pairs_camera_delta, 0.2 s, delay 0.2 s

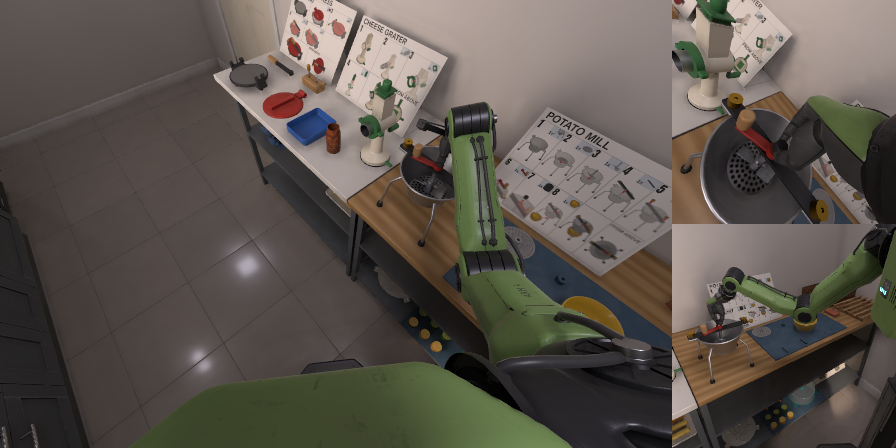R 285 -173 742, 0 52 85, 47 -75 46, 6, tips 16 32 124, 16 61 125, 6 45 63, -10 43 56. Base. Camera 1633, 0 -52 -85

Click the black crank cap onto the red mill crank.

position x=+0 y=+2 z=+4 rotation rx=+0.0 ry=-0.3 rz=-0.4 grip=-6 thumb thumb_x=+4 thumb_y=+26 thumb_z=-10 index index_x=+4 index_y=-27 index_z=-12 middle middle_x=+0 middle_y=+0 middle_z=+0 ring ring_x=+0 ring_y=+0 ring_z=+0 | base forward=+0 left=+0 turn_left=+0.0
